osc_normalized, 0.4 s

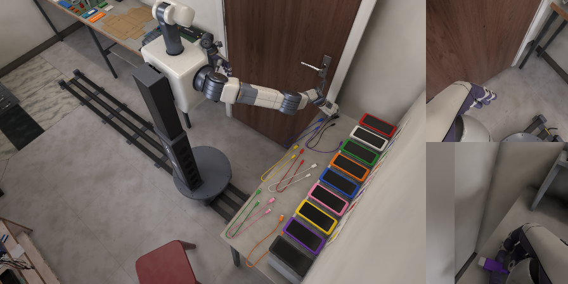R 668 -518 790, 34 10 -94, 26 -96 0, 5, tips 18 32 106, 19 59 108, 6 44 65, -10 42 58, -21 41 52. L 365 64 939, -50 -44 -74, -86 21 46, 96, tips 15 12 123, 21 -106 124, 4 -106 125, -13 -107 122, -28 -104 102. Base. Camera -443 -874 2104, 31 45 -84, 72 -68 -10

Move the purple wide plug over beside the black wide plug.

[0.004, 0.000, -0.073, 0.000, 0.000, 0.000, 0.95, 0.000, 0.000, 0.000, 0.000, 0.000, 0.000, 0.000, 0.000, 0.000, 0.000, 0.000, 0.000, 0.000, 0.000, 0.000, 0.000, 0.000, 0.000, 0.000, 0.000, 0.000, -1.00, 0.000, 0.000, 0.000, 0.000, 0.000, 0.000, 0.000, 0.000, 0.000, 0.000, 0.000, 0.000, 0.000, 0.000, 0.000, 0.000, 0.000, 0.000]
